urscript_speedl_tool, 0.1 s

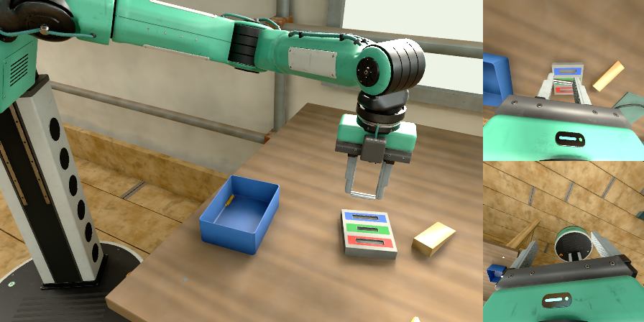R -533 181 153, 0 100 0, -100 0 -6, 110. L 199 384 512, -2 100 -1, 94 1 -35, 39. Camera 1313, -1 54 84, 100 2 0

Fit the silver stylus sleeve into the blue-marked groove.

speedl(in_tool([0.000, 0.000, 0.000, 0.00, 0.00, 0.00]), a=5) # right
rq_move(0) # right
speedl(in_tool([0.007, 0.022, 0.090, 0.02, 0.02, -0.50]), a=5) # left
rq_move(254) # left
